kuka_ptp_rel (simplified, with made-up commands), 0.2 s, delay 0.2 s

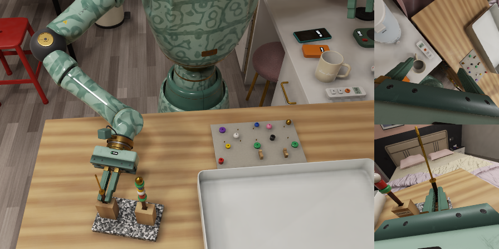R joints 76 61 -97 99 11 -79 -47, 631 -442 104, 85 -46 -25, -47 -88 1, 8. L joints -24 71 72 140 139 -129 -75, 338 412 280, 43 -3 -90, 38 -90 22, 110. Torso joints 266. Base. Camera 1078 -372 874, -61 19 -77, 30 95 0

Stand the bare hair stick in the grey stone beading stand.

R: PTP_REL {A1 0.08, A2 0.16, A3 0.02, A4 0.09, A5 0.12, A6 0.17, A7 -0.21}
R: GRIP(0.3)
L: PTP_REL {A1 -0.01, A2 -0.04, A3 0.07, A4 0.01, A5 0.07, A6 -0.06, A7 0.02}
